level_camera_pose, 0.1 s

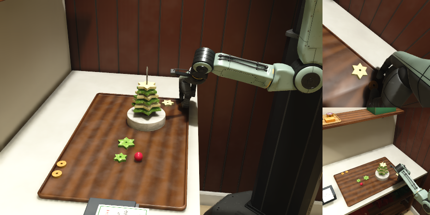R 109 604 1170, -8 100 0, -8 0 100, 18, tips 22 30 129, 23 82 131, 8 53 89, -13 49 80. Base. Camera 624, 2 47 88, 100 -4 0
R527651542492600500492500600018t500500500i500500500m500500500r500500500 B500500500

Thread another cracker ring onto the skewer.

R528654543492600500492500600018t500499500m500500501
